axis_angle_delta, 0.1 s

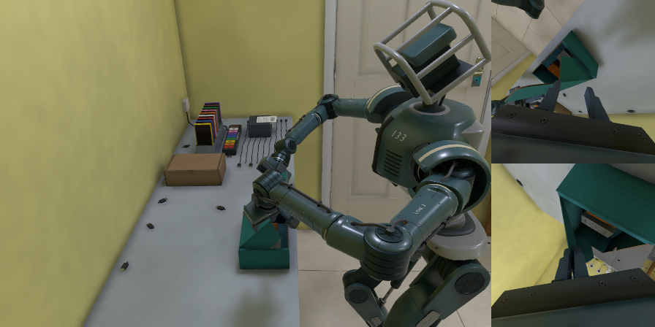R 490 -80 142, 40 82 -40, -70 0 -71, 7. L 488 144 195, 10 -49 -86, 84 51 -20, 46. Base. Camera 459 1055 874, 6 -88 -48, -100 -3 -7

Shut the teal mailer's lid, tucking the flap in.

right position: 0.0 0.0 -0.3; rotation: -0.02 0.99 -0.14 0.4; gripper: 0.5
left position: 0.0 -0.4 1.2; rotation: 0.65 -0.40 -0.65 10.0; gripper: 5.2
